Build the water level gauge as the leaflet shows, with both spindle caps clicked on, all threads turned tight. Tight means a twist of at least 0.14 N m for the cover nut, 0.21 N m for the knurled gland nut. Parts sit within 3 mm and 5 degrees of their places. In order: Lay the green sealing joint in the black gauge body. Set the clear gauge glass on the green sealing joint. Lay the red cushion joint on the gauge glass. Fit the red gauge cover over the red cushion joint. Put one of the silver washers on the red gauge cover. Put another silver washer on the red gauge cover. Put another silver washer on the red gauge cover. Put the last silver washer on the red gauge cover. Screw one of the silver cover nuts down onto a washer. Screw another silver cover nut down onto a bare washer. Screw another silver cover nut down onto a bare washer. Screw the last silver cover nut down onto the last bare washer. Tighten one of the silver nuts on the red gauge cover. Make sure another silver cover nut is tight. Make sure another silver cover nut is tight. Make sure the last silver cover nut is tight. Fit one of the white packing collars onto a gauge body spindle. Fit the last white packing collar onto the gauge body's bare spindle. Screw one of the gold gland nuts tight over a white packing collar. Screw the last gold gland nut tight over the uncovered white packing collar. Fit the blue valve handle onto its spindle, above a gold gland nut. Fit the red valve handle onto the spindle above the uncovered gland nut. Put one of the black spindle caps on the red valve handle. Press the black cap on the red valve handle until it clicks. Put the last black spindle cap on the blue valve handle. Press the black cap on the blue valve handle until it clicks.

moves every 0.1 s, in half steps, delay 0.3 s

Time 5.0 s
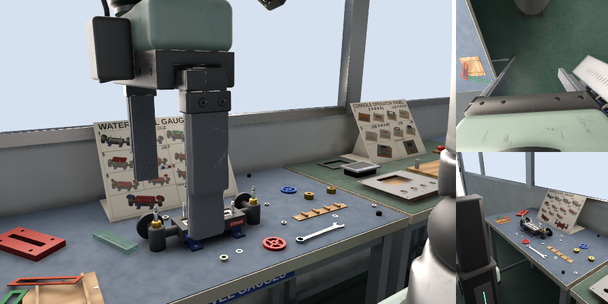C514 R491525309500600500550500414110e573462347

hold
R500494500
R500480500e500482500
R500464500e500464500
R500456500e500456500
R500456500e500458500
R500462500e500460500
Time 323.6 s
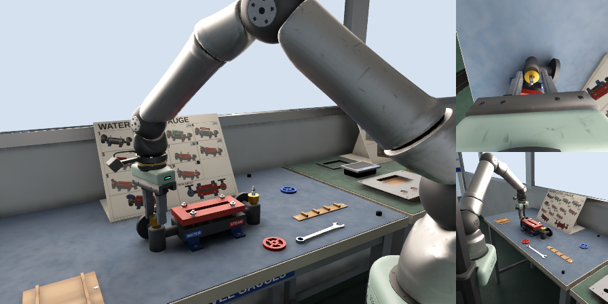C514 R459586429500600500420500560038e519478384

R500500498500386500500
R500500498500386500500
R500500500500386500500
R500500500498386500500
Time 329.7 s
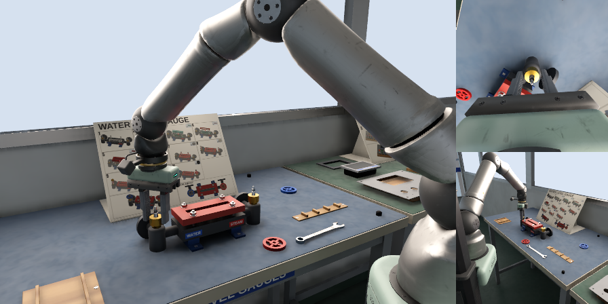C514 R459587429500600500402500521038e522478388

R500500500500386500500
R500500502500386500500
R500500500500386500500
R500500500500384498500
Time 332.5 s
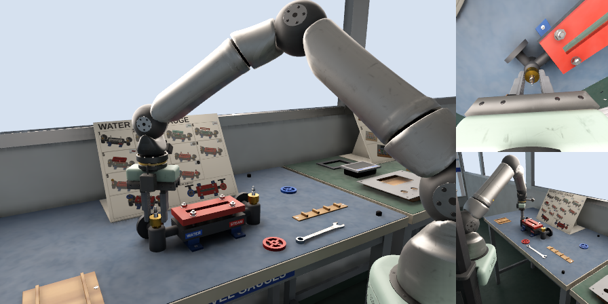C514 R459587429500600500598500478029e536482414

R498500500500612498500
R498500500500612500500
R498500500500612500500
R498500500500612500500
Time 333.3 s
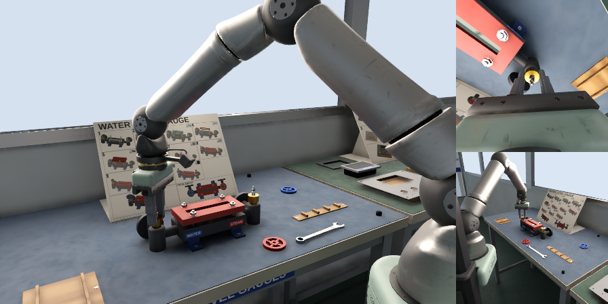C514 R459587429500600500463500407029e528478400

R498498502500600500500
R498498502502586498500
R500498502502564498500
R500498502500544500500
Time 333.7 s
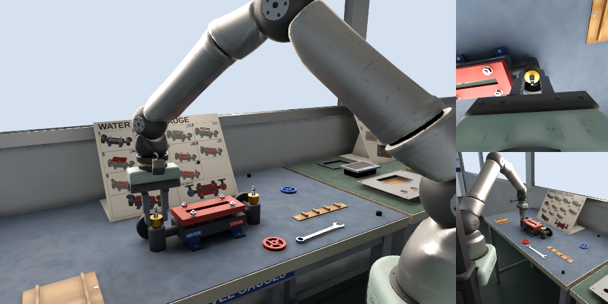C514 R459587429500600500406500466029e525477393

R500498502500538500500
R500498500500536500500
R500498498500536500500
R500500500500534500500
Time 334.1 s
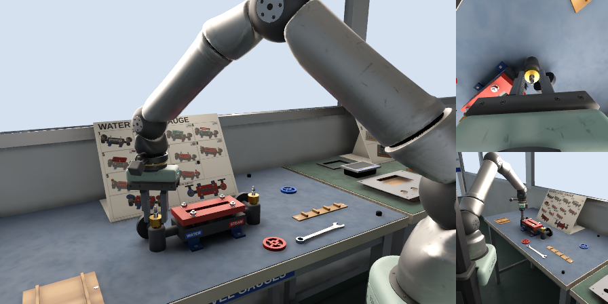C514 R459587429500600500400500510029e523478389

R500500500500534500500
R500500500500536500500
R500500500500538500500
R500500500500536500500
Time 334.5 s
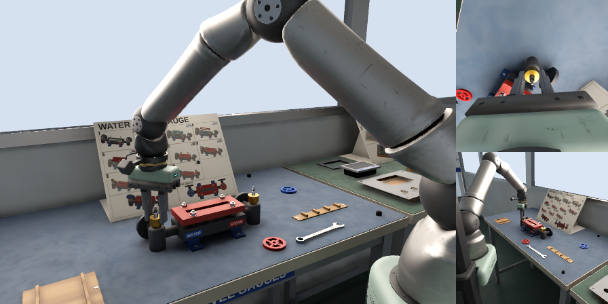C514 R459587429500600500406500535029e521478387

R500500500500532500500
R500500500500524500500
R500500500500514500500
hold
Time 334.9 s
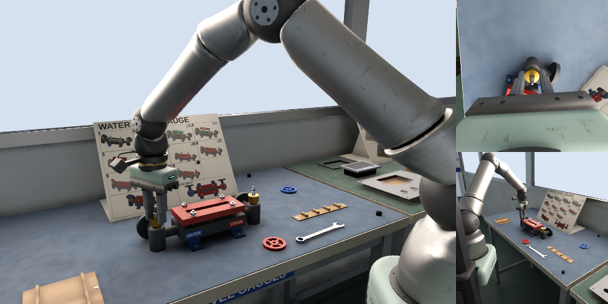C514 R459587429500600500419500558029e520478385

hold
R500500500500516500500
R500500500500528500500
R500500500500528500500
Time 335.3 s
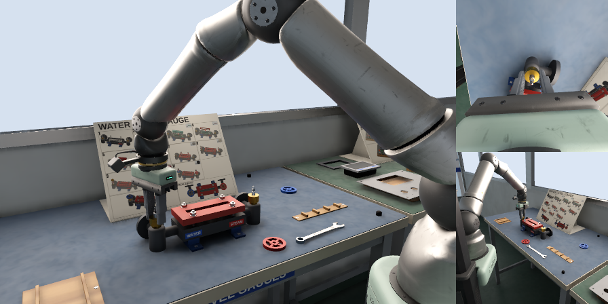C514 R459587429500600500424500564029e520478384

R500500500500522500500
hold
hold
R498500500500514500500
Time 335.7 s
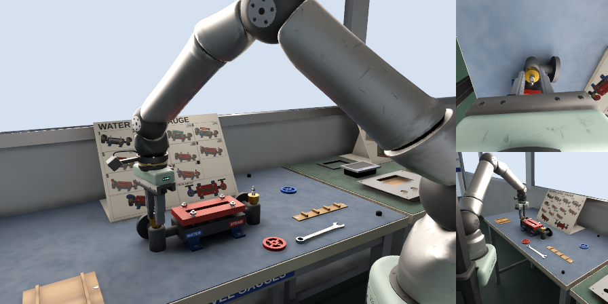C514 R459587429500600500436500577029e519479383

R498500500502528500500
R500500500502528500500
R500500502500524500500
hold
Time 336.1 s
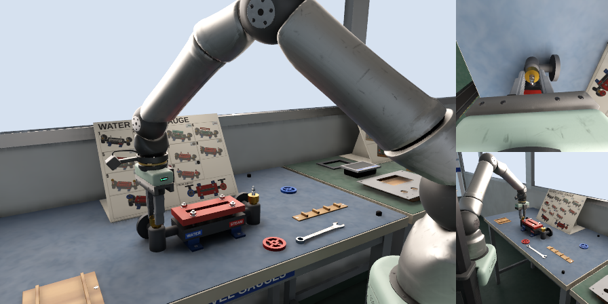C514 R459587429500600500443500582029e518479382

hold
R500500500500504500510
R500500500500504500509
hold
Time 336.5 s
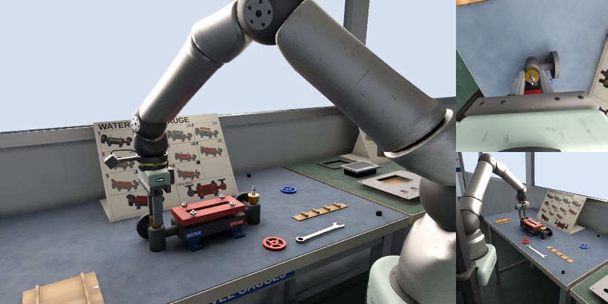C514 R459587429500600500454500589029e518479380

R500500500
hold
hold
R504480504
R511460511500498500503
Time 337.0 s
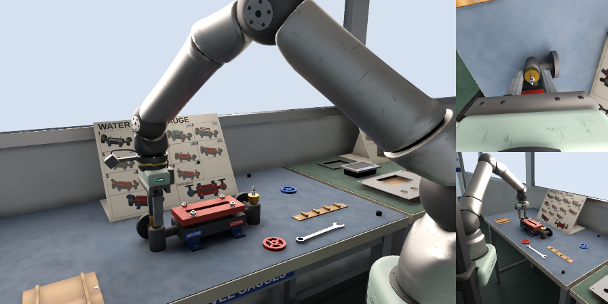C514 R459587429500600500455500589038e518479380

R533454533500494500500e532472517
R555462557500490500503
R573476574500486500500
R581492579500484500504
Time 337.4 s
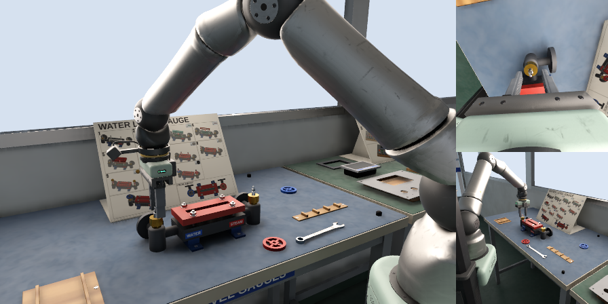C514 R461581431500600500454500589041e520477380

R584500583500486500500
R584504583500486498503
R584504583500484500500
R584506583500484500503
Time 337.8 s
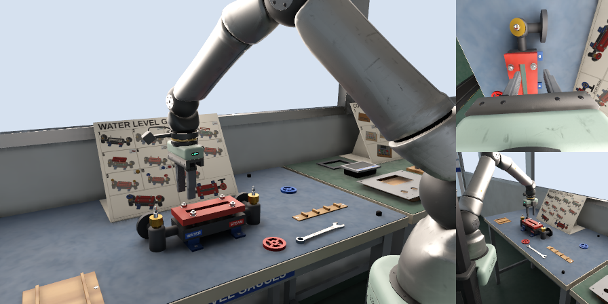C514 R477577448500600500445500584048e528472388

R584506583500486500500
R584506583500486500504
R584504583500484500500
R584504583500484500503
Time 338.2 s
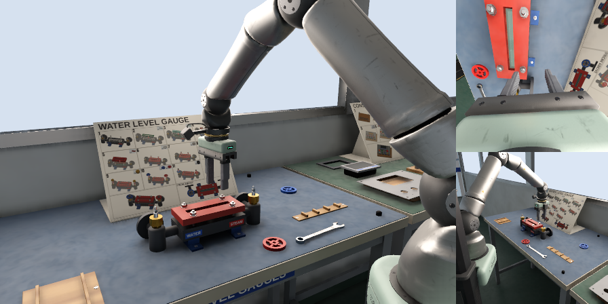C514 R496578466500600500436500577054e535472398

R584506583500486500500
R584506583502486500503
R582506583502484500500
R582504583500484498504
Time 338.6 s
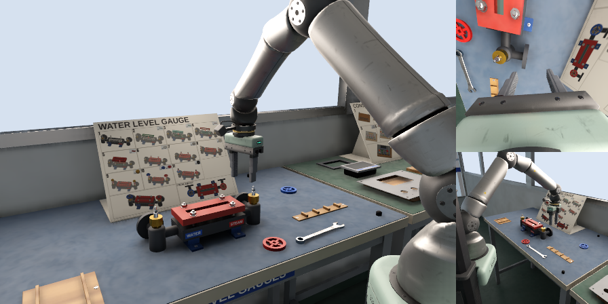C514 R515579485500600500427500568061e542474410

R584506583500486498500
R584506581500486500503
R581508579500486500500
R575514576502488500500
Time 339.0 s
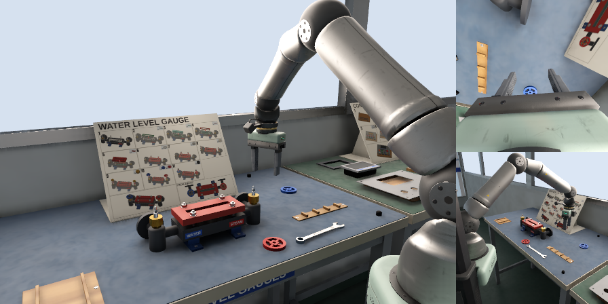C514 R533580503500600500419501559068e549480422

R558520559502490500500
R540524539500492500500
R518528518
R505530506
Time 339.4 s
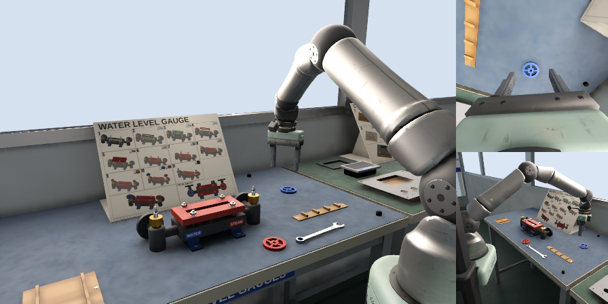C514 R551582520500600500414500551071e558490435

R500520500
hold
hold
hold
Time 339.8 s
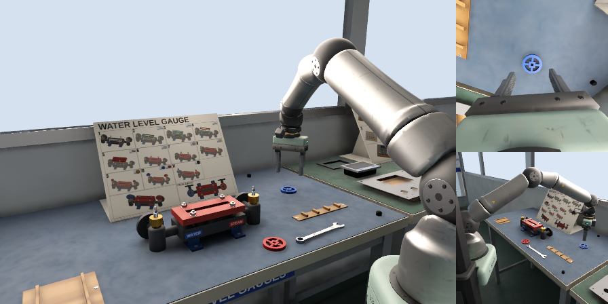C514 R554588524500600500413501549071e561496440

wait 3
R500520500
R500540500
R500556502
R500558500
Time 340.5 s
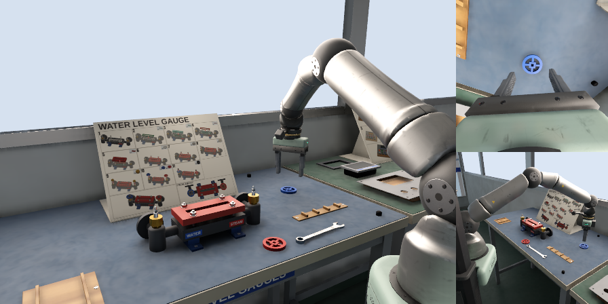C514 R555589524500600500413501549071e561496440

R500548500
R500530500
R500512500
hold
